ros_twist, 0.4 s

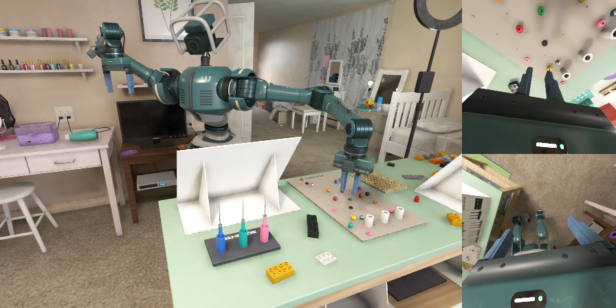R 377 -178 403, 0 0 -100, 0 -100 0, 110. L 236 686 103, 0 0 -100, 30 95 0, 26. Base. Camera 1072 675 504, -83 -43 -35, -46 89 -1

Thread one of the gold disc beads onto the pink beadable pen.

right_twist: {linear: {x: 0.000, y: 0.000, z: 0.000}, angular: {x: 0.00, y: 0.00, z: 0.00}}
right_gripper: {position: 0.110}
left_twist: {linear: {x: -0.166, y: 0.131, z: -0.065}, angular: {x: -0.02, y: 0.00, z: 0.94}}
left_gripper: {position: 0.026}
cmd_vel: {linear: {x: 0.000, y: 0.000}, angular: {z: 0.000}}
